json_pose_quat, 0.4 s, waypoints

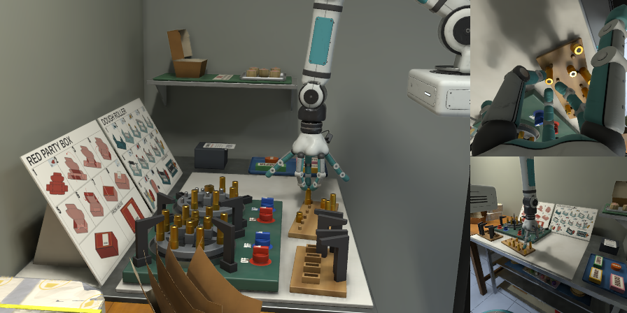R 422 -58 83, 0 0 -100, -3 100 0, 24, tips 0 -19 146, 109 -35 133, 11 16 147, -12 16 146, -112 -37 129. Base. Camera 497 1464 525, 9 -97 -24, -100 -9 2
{"arm": {"position": [0.422, -0.058, 0.083], "rotation": [0.001, 0.015, -1.000, -0.001], "gripper": 0.024, "thumb": [0.000, -0.019, 0.146], "index": [0.109, -0.035, 0.133], "middle": [0.011, 0.016, 0.147], "ring": [-0.012, 0.016, 0.146], "little": [-0.112, -0.037, 0.129]}, "base": [0.000, 0.000, 0.000]}

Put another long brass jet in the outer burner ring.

{"arm": {"position": [0.422, -0.057, 0.071], "gripper": 0.015, "thumb": [0.000, -0.015, 0.146], "index": [0.113, -0.036, 0.129], "middle": [0.008, 0.012, 0.147], "ring": [-0.009, 0.012, 0.146], "little": [-0.112, -0.037, 0.130]}}
